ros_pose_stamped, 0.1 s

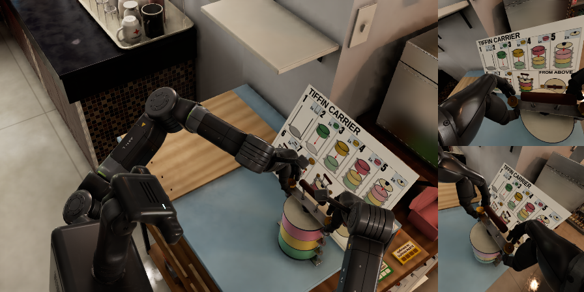R 616 -67 199, -18 23 -96, 78 63 0, 32, tips 15 23 124, 23 71 125, 6 70 125, -10 40 65, -22 40 59. L 592 76 198, 19 -22 -96, -78 -63 -1, 32, tips 15 -23 125, 24 -70 126, 7 -70 125, -10 -40 66, -22 -40 59. Base. Camera 111 -484 1088, 30 62 -73, 90 -43 1
right_pose: {position: {x: 0.6162, y: -0.0671, z: 0.1995}, orientation: {x: -0.425, y: -0.893, z: -0.064, w: 0.133}}
right_gripper: {position: 0.0321}
right_thumb: {thumb_x: 0.0147, thumb_y: 0.0235, thumb_z: 0.1241}
right_index: {index_x: 0.0234, index_y: 0.0707, index_z: 0.1251}
right_middle: {middle_x: 0.0059, middle_y: 0.0704, middle_z: 0.1250}
right_ring: {ring_x: -0.0095, ring_y: 0.0402, ring_z: 0.0655}
right_little: {little_x: -0.0219, little_y: 0.0398, little_z: 0.0587}
left_pose: {position: {x: 0.5917, y: 0.0758, z: 0.1979}, orientation: {x: 0.892, y: -0.426, z: 0.136, w: 0.061}}
left_gripper: {position: 0.0320}
left_thumb: {thumb_x: 0.0150, thumb_y: -0.0231, thumb_z: 0.1245}
left_index: {index_x: 0.0235, index_y: -0.0702, index_z: 0.1256}
left_middle: {middle_x: 0.0067, middle_y: -0.0702, middle_z: 0.1254}
left_ring: {ring_x: -0.0097, ring_y: -0.0402, ring_z: 0.0656}
left_little: {little_x: -0.0219, little_y: -0.0397, little_z: 0.0589}
base: {forward: 0.0000, left: 0.0000, turn_left: 0.000}

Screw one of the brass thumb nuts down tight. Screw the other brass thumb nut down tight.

right_pose: {position: {x: 0.6158, y: -0.0668, z: 0.1997}, orientation: {x: -0.427, y: -0.892, z: -0.064, w: 0.133}}
right_gripper: {position: 0.0323}
right_thumb: {thumb_x: 0.0148, thumb_y: 0.0234, thumb_z: 0.1241}
right_index: {index_x: 0.0239, index_y: 0.0713, index_z: 0.1249}
right_middle: {middle_x: 0.0060, middle_y: 0.0703, middle_z: 0.1251}
right_ring: {ring_x: -0.0096, ring_y: 0.0399, ring_z: 0.0649}
right_little: {little_x: -0.0209, little_y: 0.0388, little_z: 0.0597}
left_pose: {position: {x: 0.5909, y: 0.0765, z: 0.1978}, orientation: {x: 0.892, y: -0.428, z: 0.133, w: 0.061}}
left_gripper: {position: 0.0327}
left_thumb: {thumb_x: 0.0152, thumb_y: -0.0230, thumb_z: 0.1245}
left_index: {index_x: 0.0235, index_y: -0.0699, index_z: 0.1256}
left_middle: {middle_x: 0.0067, middle_y: -0.0701, middle_z: 0.1254}
left_ring: {ring_x: -0.0097, ring_y: -0.0399, ring_z: 0.0651}
left_little: {little_x: -0.0209, little_y: -0.0387, little_z: 0.0599}
base: {forward: 0.0001, left: -0.0001, turn_left: 0.000}
